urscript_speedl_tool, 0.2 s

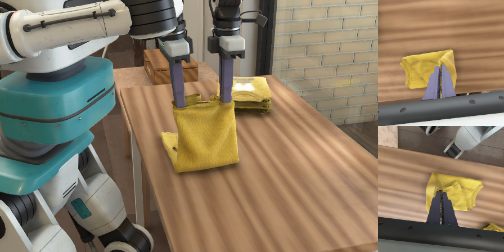R -26 455 1110, 9 100 2, -26 0 97, 4. L 92 456 1141, 1 100 -1, 27 -1 -96, 5. Base. Camera 638, 0 43 90, 100 0 0

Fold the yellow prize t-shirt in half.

speedl(in_tool([0.002, -0.012, 0.000, 0.00, 0.00, 0.02]), a=5) # right
rq_move(255) # right
speedl(in_tool([-0.001, 0.016, 0.000, 0.00, 0.00, 0.04]), a=5) # left
rq_move(242) # left
set_base([0.000, 0.000, 0.06])
